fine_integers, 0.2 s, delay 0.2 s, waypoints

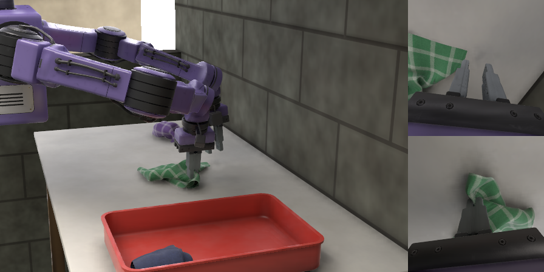R 493 -108 33, 0 15 -99, -100 0 0, 2. L 607 41 49, 12 0 -99, 99 10 12, 26. Base. Camera 27 -1511 550, 32 91 -27, 94 -33 1
49275,-10788,3308,-21453,21413,1651,217,60727,4065,4883,20423,22649,1178,2595,0,0,0

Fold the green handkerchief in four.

49260,-10786,3318,-21491,21474,1614,201,52704,7244,10529,20653,22515,909,2595,0,0,0
